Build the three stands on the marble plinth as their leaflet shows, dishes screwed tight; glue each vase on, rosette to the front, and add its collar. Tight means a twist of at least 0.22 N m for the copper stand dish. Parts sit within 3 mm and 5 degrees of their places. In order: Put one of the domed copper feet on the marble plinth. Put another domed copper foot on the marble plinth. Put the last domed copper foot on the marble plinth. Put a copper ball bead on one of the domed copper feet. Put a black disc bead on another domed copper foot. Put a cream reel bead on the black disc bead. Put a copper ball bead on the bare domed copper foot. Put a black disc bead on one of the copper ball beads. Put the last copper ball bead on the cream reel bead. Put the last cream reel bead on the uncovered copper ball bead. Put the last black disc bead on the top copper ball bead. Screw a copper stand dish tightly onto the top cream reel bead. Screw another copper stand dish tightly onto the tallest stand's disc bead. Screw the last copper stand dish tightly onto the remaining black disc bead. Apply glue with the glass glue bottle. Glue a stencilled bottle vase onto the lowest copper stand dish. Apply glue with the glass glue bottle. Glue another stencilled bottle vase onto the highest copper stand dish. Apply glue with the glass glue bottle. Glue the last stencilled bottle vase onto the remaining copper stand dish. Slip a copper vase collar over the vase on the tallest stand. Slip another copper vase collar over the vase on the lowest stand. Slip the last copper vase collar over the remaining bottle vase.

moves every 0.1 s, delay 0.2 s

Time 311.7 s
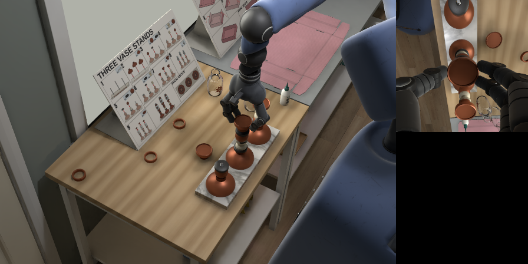C548 R538797531498600501422498563047t500465677i515535677m485534678e627675579

R500500499500500500500t500498500i500501500m500501500
R500500499500495500500t500497500i500503500m500503500
R500499499500479500500t500497500i500504500m500504500
R500498498500462500500i500503500m500503500e504499500
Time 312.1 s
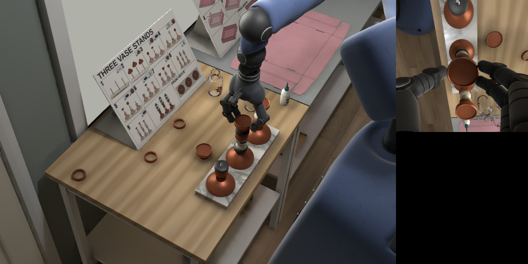C548 R538797531499600501423498563051t500463677i515536678m485535678e627675579

R500498499500454500500t500498500i500501500
R500499499500452500500m500501500e505499500
R500499499500452500500t500499500
R500499499500452500500m500501500e503497499
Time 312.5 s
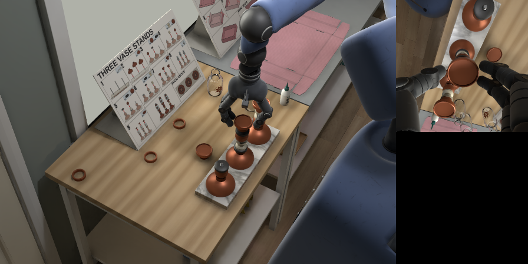C548 R538797531498600500401498515056t500460677i515539678m485538678e627674579

R500499500500452500500
R499498499499452500500e503497499
R499498499499452500500i500500501
R499498499500452500500e502497500
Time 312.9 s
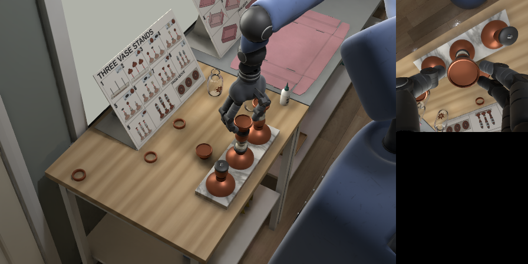C548 R538797531499600499420498441057t500459677i515539678m485539678e628673578

R499499499500452500500
R499499499500451500500e499496499
R499499499500450500500
R499498499500450500500e498495499
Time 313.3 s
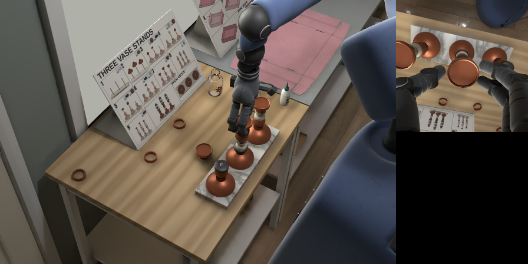C548 R538797531500600498477498403057t500459677i515539678m485539678e627671578

R499499498500450500500
R499499498500451500500e498495499
R499499498500450500500
R499498498500450500500e497494498
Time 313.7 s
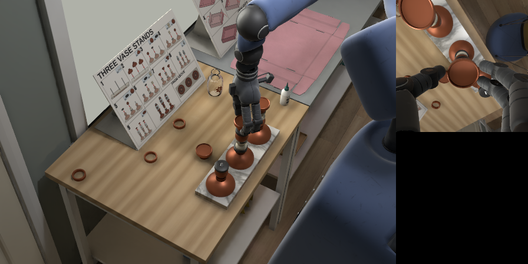C548 R537797531501600498548498412057t500459677i515539678m485539678e625669577

R500499498500450500500
R500499497499451500500e499497499
R500499497499451500500
R499498498500450500500e498494498
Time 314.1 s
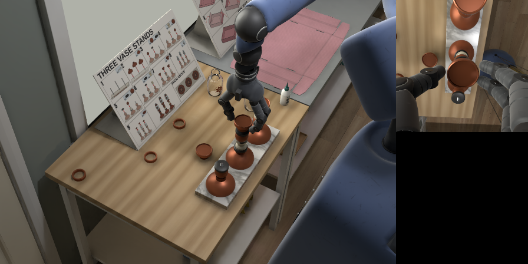C548 R537797531502600499594498466057t500459677i515539678m485539678e623666576

R500498498500450500500
R500498497500450500500e500496499
R500499497500450500500e500496499
R500499498500450500500
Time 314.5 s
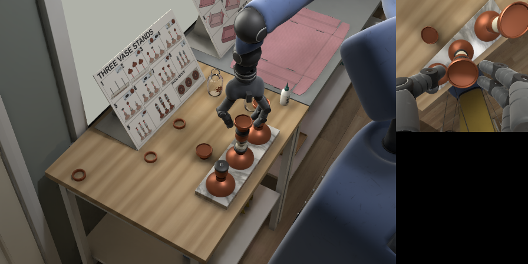C548 R537797531502600501593498537057t500459677i515539678m485539678e621663575

R501499498499451500500e503497499
R501499498499451500500
R501498498500450500500e504496499
R500498498500450500500
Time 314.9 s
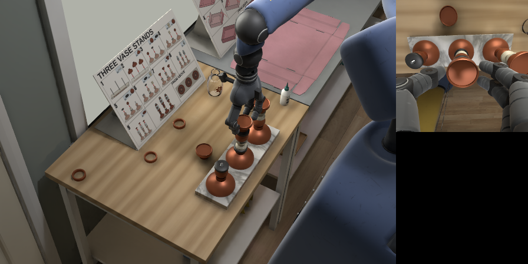C548 R537797531501600501545498589057t500459677i515539678m485539678e620661574

R500498498500450500500e505497500
R501499499499450500500
R501499499499460500500e506498500
R501499499500479500500
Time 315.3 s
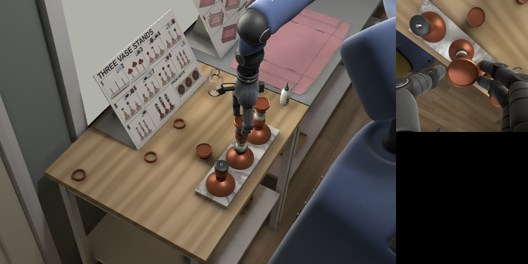C548 R537797531500600502474498597057t500459677i515539678m485539678e621659574

hold
R499499498500499500500
R499499498500500500500
hold
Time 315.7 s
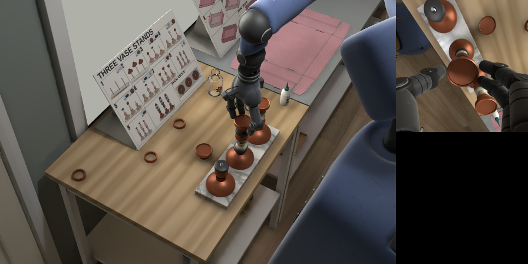C548 R538797531499600502456498590057t500459677i515539678m485539678e621659573

R500498498500500500500t500505500i500494500m500495500
R500497499499498500500
R500497499498498499500t500505500i500494500m500495500
R500498499499501499500t500501500i500499500m500495500
R500498498500511500500i500498499m500499500
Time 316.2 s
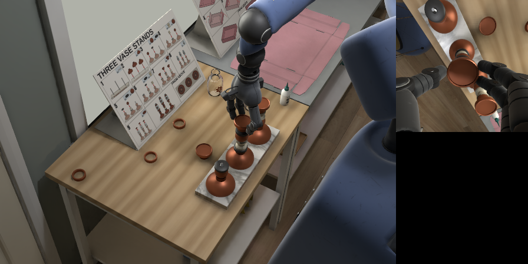C548 R538797531499600501455499589050t500463677i515536679m485536678e622659573

R500498498501529500500t500505499i500496499m500498500
R500499498500544500500t500509498i500493498m500495499e504506502
R499499498500550500500t500511497i500491498m500493498
R499499499501550500500m500493498
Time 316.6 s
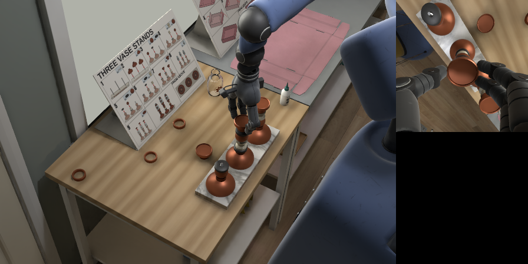C548 R538797531500600500481500598048t500464677i515535678m485535678e622660574

R500499499501550500500t500511497i500491498m500492498e504507503
R500499499501550500500
R500499499500550500500e504506502
R500499499500550500500
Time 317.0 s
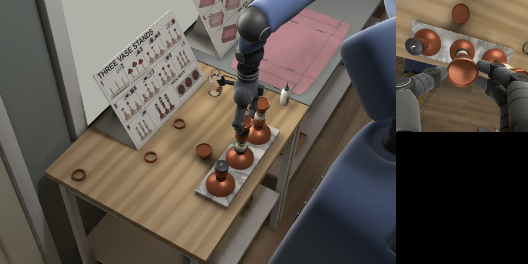C548 R537797531500600500551500586047t500464676i515534678m485534678e623662575

R500499500501550500500
R500499500501550500500e503507502
R500499499501550500500
R500499500501550499500e503506503
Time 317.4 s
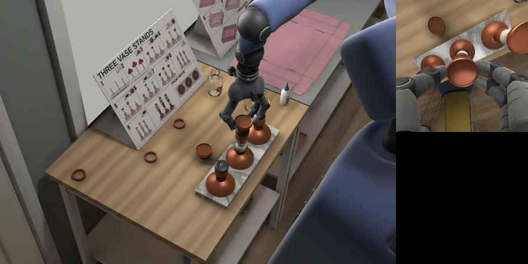C548 R537797531500600500595500530047t500464676i515534678m485533678e624664576

R500499500500550499500
R500499500500550500500e503505501
R501499500501550500500
R501498499501550500500
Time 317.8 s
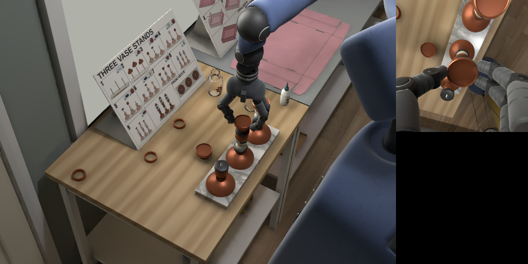C548 R537797531500600499591500459047t500464676i515534678m485534678e624666576

R501499499501550500500e503507502
R501499499500550499500
R501498499500550499500e504505502
R501499499500550500500
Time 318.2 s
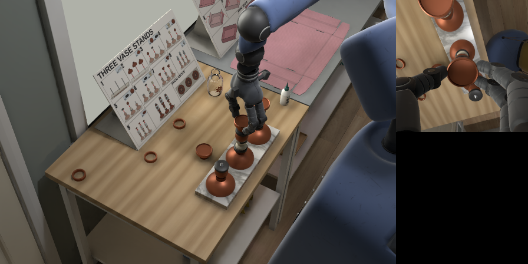C548 R537797531499600500549500413047t500464676i515534678m485534678e625668577

R502499499501550500500e503505501
R502499498501550500500
R501499498501550499500
R501499498500549500500e503506501
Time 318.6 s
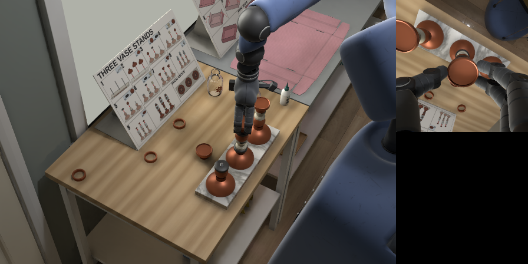C548 R538797531500600500470500405047t500465676i515534678m485534678e626670577

R501499498500549500500
R501498498500550500500
R501499498500550499500e503506502
R500499497501550499500
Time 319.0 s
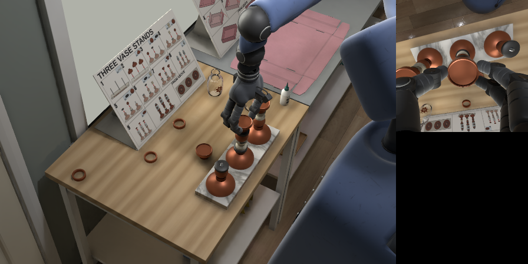C548 R538797531500600500414499448047t500465676i515534678m485534678e627673578

R500499497501550499500e501504502
R500499498501550500500
R500499498500550500500e504505501
R500499498500544500500
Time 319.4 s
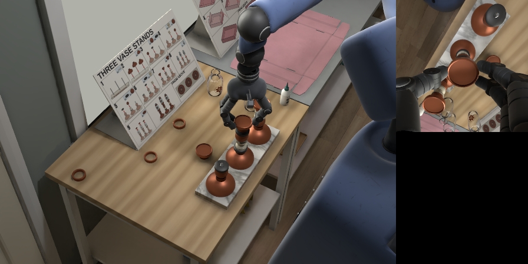C548 R538797531500600500402500518047t500465676i515534678m485534678e626674579

R500499498500526500500
hold
hold
R500498498500501500500t500509499i500492499
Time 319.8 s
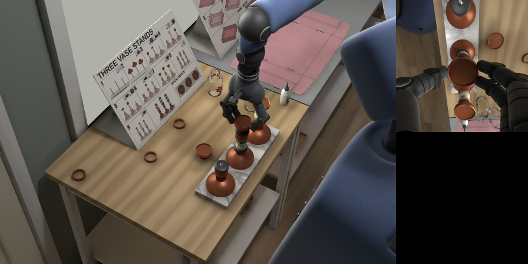C548 R538797531500600500423500563047t500465676i515534678m485534678e627675579

R500498498500503500500t500504499i500496499m500497499
R500499498500501499500t500499500i500501500m500501500
R500499499500495499500t500498500i500502500m500502500
R500499499500478500500t500497500i500503500m500503500e503499500
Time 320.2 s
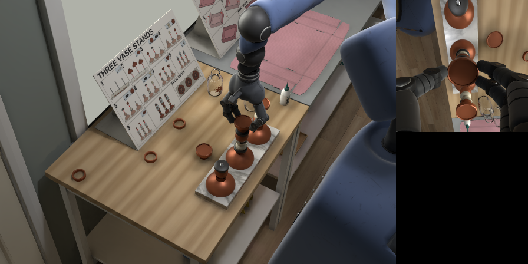C548 R538797531500600500424500565048t500464677i515535678m485535678e626675579

R500499499500461500500t500497500i500503500m500503500
R500498499500451500500e501497499
R500499499500450500500
R500498499500450500500t500499500i500501500m500501500e502497499
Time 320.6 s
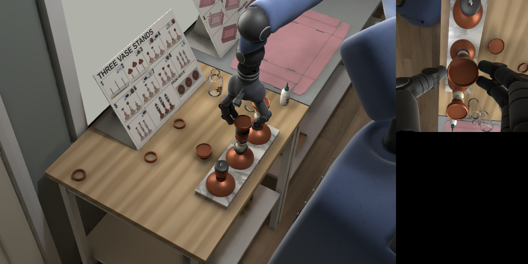C548 R538797531500600500405500532054t500461677i515538678m485538678e626674578

R500499499500450500500t500499500m500501500
R500498499500450500500e502497499
R500499499500450500500
R499498499500450500500e502496499
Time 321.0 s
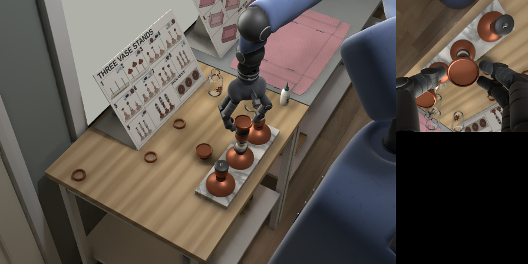C548 R538797531500600500408500460056t500460676i515539678m485539678e626672578

R499499498499451500500
R499498498500451500500e501497499
R500499499500450500500
R499499499500450500500e501496499
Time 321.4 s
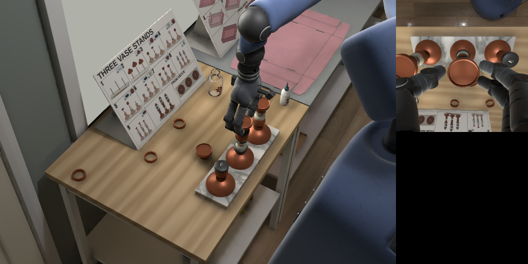C548 R538797531500600500457500410057t500460676i515539678m485539678e626670577

R500499499500450500500
R499498498500450500500e500496499
R499498498500450500500
R499499498500450500500e500497499
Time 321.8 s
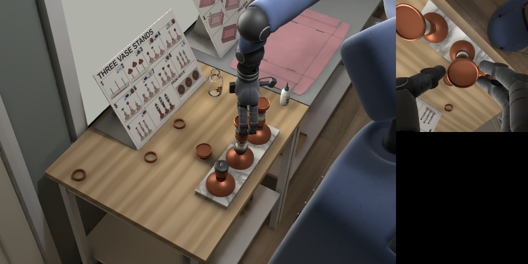C548 R538797531500600500529500404057t500460676i515539678m485539678e625668577

R500499498500450500500
R500498498500451500500e501496499
R500499498500451500500
R499499498500450500500e501497499
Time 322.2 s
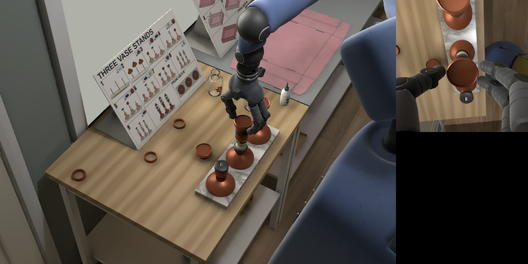C548 R537797531500600500585500447057t500460676i515539678m485539678e624666576

R499499498499450500500
R500498498499450500500e503497499
R500498498500450500500
R500499498500450500500e500495499
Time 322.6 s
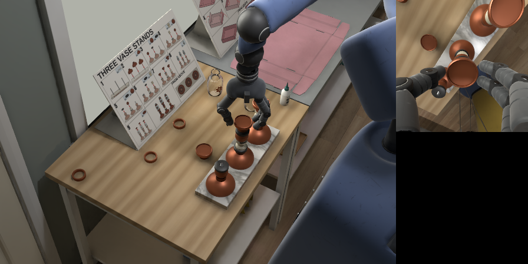C548 R537797531500600500599500517057t500460676i515539678m485539678e623665575

R500499498500450500500
R500498498500450500500e502496499
R501499498500451500500
R501499498499451500500e502497499
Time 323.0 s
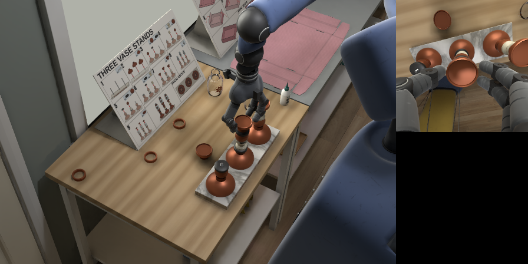C548 R537797531500600500562500578057t500460676i515539678m485539678e622662575

R501499498499450500500
R500498499500450500500e502497499
R500499498500452500500e502496499
R500498498500466500500
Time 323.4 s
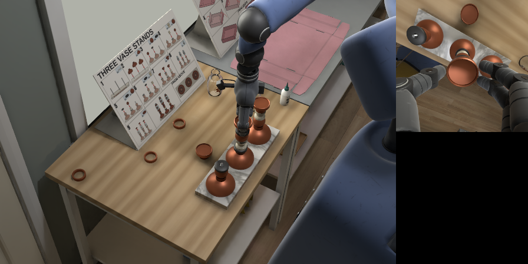C548 R538797531500600500504500600057t500460676i515539678m485539678e622661574

hold
R500499499500497500500
R500499499
hold
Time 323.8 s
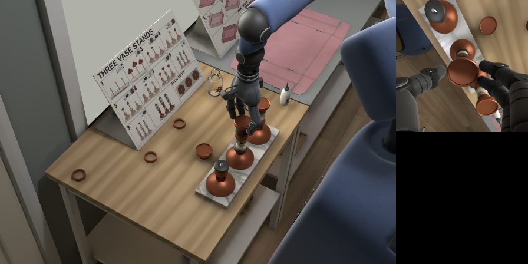C548 R538797531500600500457500590057t500460676i515539678m485539678e622659573

Rt500502500i500497500m500498500
R500498498500499500500t500505500i500495500m500496500
R500498498500498500500i500495500m500495500
R500498498500499500500t500505500i500495500m500496500
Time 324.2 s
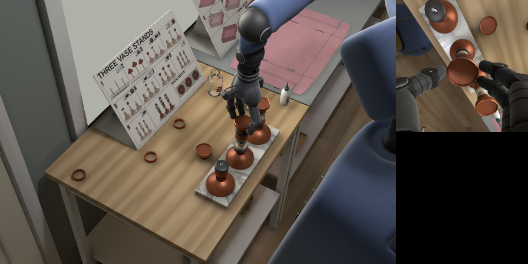C548 R538797531500600500456500590053t500462677i515537678m485537678e622659573

R500499499500503500500t500499500i500500499m500496500
R500499499500519500500t500503499i500497499m500499500
R500499498501537500500t500507498i500495499m500496499e503505502
R499499498501547500500t500511498i500492499m500494499
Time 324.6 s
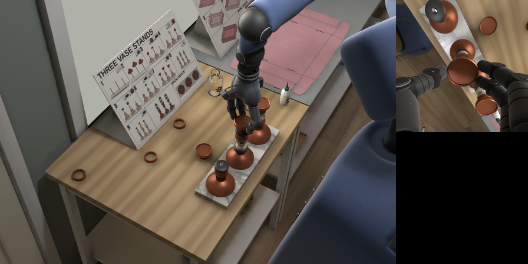C548 R538797531500600500465500594049t500463677i515535678m485535678e622660574

R499499498500549500500e503506502
R499499499500550500500t500510498i500492499m500493499
R499499499501550500500
R499499500501550500500e504507503
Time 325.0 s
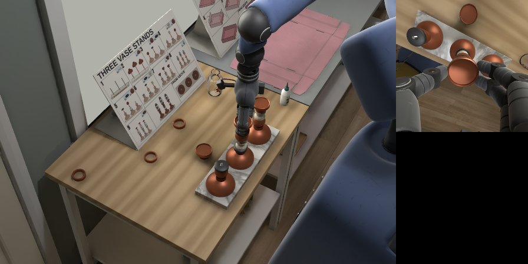C548 R538797531500600500525500597047t500464676i515535678m485534678e622661574

R500499500500550500500
R500499500500551500500e504506502
R500499500501550500500
R500499500501550500500
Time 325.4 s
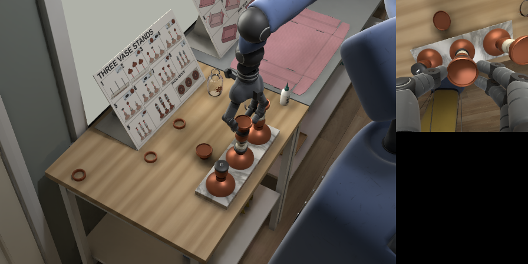C548 R537797531500600499588500548047t500464677i515534678m485533678e624664575

R500499500501550500500e503507502
R500499500500550499500
R500499500500550499500e503505502
R501499500501550500500
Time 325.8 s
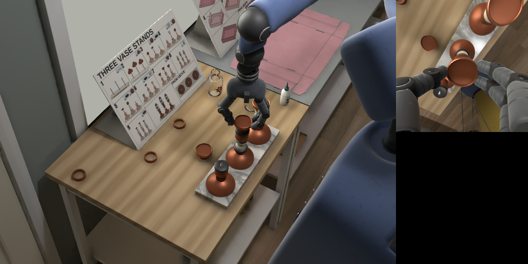C548 R537797531500600500597500478047t500464677i515534678m485533678e624666576

R501499500501550500500e504506502
R501499500501550500500
R502499500500550499500e504506502
R502499499500550499500
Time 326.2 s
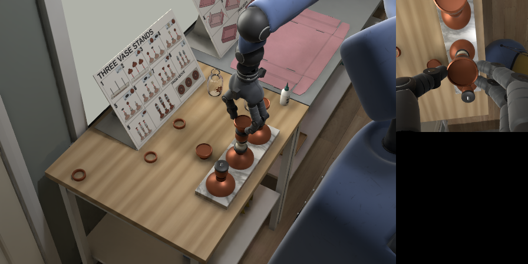C548 R537797531500600500558500419047t500464676i515534678m485534678e625668577

R502499499501550500500e503506501
R502499499501551500500
R502499498500550500500e504506501
R502499498500550499500
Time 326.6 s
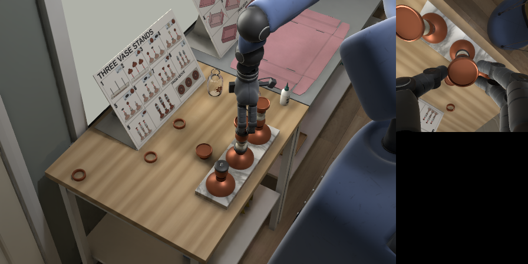C548 R537797531500600500489500401047t500465676i515534678m485534678e626670577

R502499498501550499500
R501499498501550499500e503507503
R501499497500550500500e503504501
R501499497500550500500
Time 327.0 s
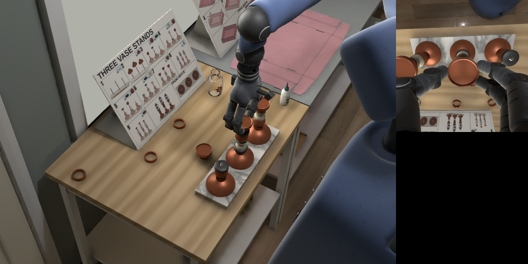C548 R538797531500600500426500433047t500465676i515534678m485534678e626672578

R501499497501550500500
R501499497501550499500e502505502
R500499497500550499500
R500499498500550500500e503506501
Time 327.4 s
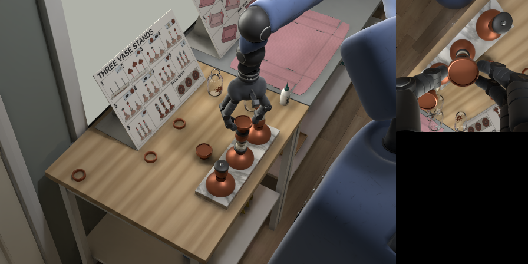C548 R538797531499600500400499491047t500465676i515535678m485534678e627673578

R500499498500550500500
R500499498500537500500
R500499498500518499500e500501500
hold
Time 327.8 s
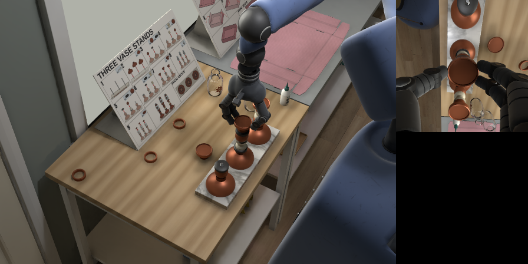C548 R538797531500600500421500561047t500465676i515534678m485534678e627676579

hold
hold
hold
hold
R500499498
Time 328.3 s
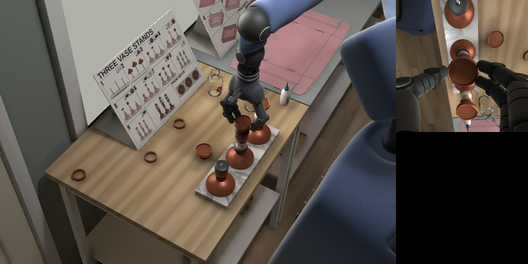C548 R538797531500600500424500565047t500465676i515534678m485534678e626675579

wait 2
R500499498500501500500t500507499i500494499m500495499
R500499498500502500500t500502500i500498500m500498500
R500499498500501500500t500499500i500501500m500501500
R500499498500495500500t500498500i500502500m500502500
R500500498500478500500t500497500i500503500m500503500
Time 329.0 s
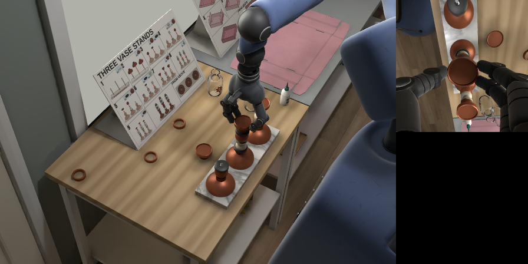C548 R538797531500600500424500566049t500464677i515535679m485535678e626675579

R500499499500461500500t500496500i500504500m500504500e503499500
R500499499500452500500
R500498499500450500500e502496499
R500499499500450500500
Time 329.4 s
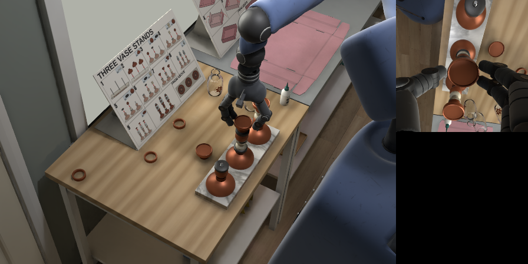C548 R538797531500600500405500532056t500460677i515539679m485538678e626675579

R500498499500450500500e502497499
R500499499500450499500
R500498499500450500500e502498499
R499499499500450500500i500500499
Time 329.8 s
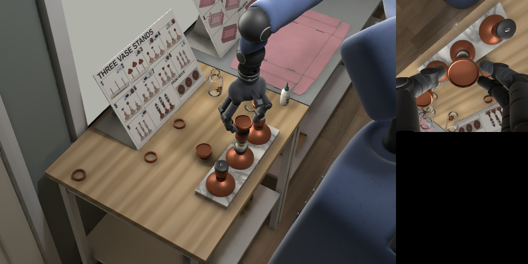C548 R538797531500600500412500453058t500459677i515540679m485540678e626672578

R500498499500450500500e502496499
R499499499500450500500
R499498499500450500500e501496499
R500499498500450500500
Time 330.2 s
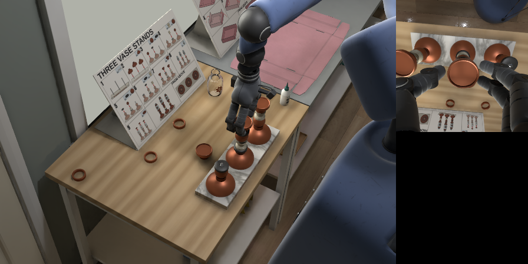C548 R538797531500600500466500406058t500459677i515540678m485540678e626670578

R500499498500450500500e501497499
R499499498500450500500
R499498499500451500500e502497499
R499498499500450500500
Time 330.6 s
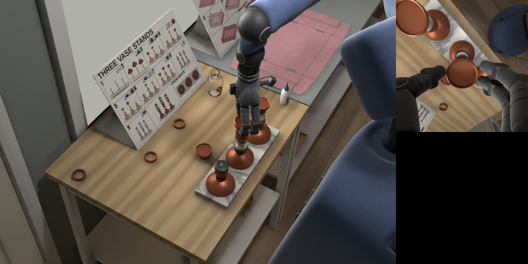C548 R538798531500600500537500407058t500459677i515540678m485540678e625669577

R499499498500450500500e501496499
R500499498499450500500
R500499498500450500500e501496499
R500499498500450500500
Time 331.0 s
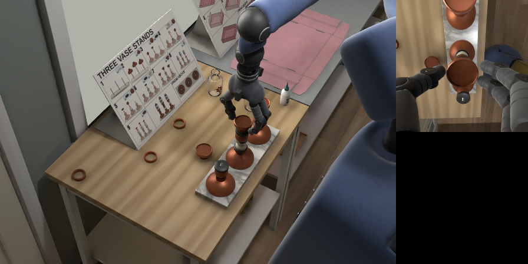C548 R537797531500600500589500455058t500459677i515540678m485540678e624667576

R499498497500450500500e500496499
R500498498500450500500
R500498498500450500500e502497499
R500499498500451500500
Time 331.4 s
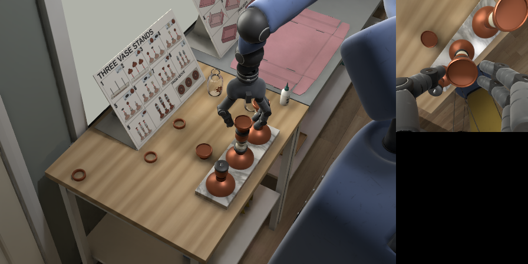C548 R537797531500600500597500526058t500459677i515540678m485540678e623664576

R500499498499451500500e501495498
R500499498499450500500
R500498498500450500500
R501498498500450500500e502498499
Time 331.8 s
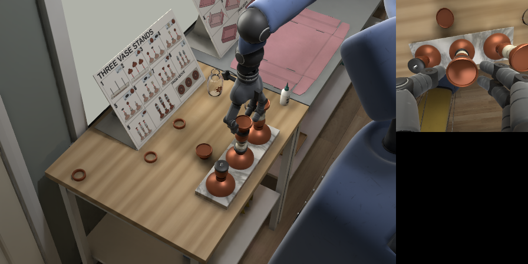C548 R537797531500600500555500583058t500459677i515540678m485540678e622662575

R501499498500450500500
R501499498500450500500e502496499
R500499498500452500500
R500498499500467500500
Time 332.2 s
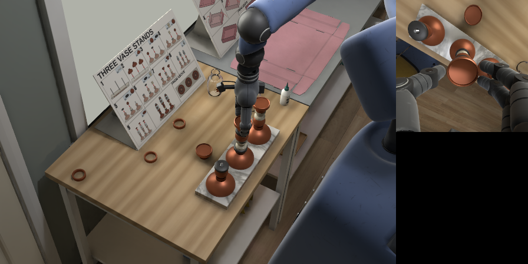C548 R538798530500600500495500600058t500459677i515540678m485540678e622661574

R500499499499485500500
hold
R500499498500500500500
Rt500503500i500498501m500497500
